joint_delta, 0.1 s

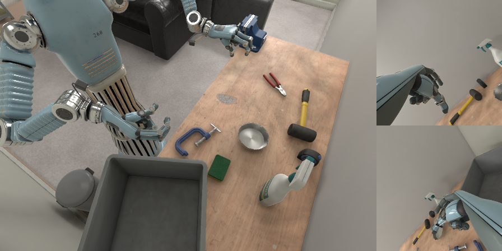R joints 35 49 -21 118 -128 49 -67, 559 -47 403, 6 99 -11, 94 -9 -32, 39, tips 16 61 128, 25 116 127, 6 116 128, -10 63 72, -21 61 63. L joints 12 102 -38 120 -19 -46 115, 519 454 317, 50 23 -84, -83 -15 -53, 60, tips 16 -51 128, 26 -128 127, 6 -128 127, -9 -63 71, -21 -61 62. Torso joints 683. Camera 840 -212 867, -35 37 -86, 73 69 -1

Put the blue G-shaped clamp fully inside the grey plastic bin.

R599453376485481560556499t500500500i500500500m500500500r500500500l501500500 L500502501500500502502499t500501500i500500500m500500500r500500499l500500500 T499
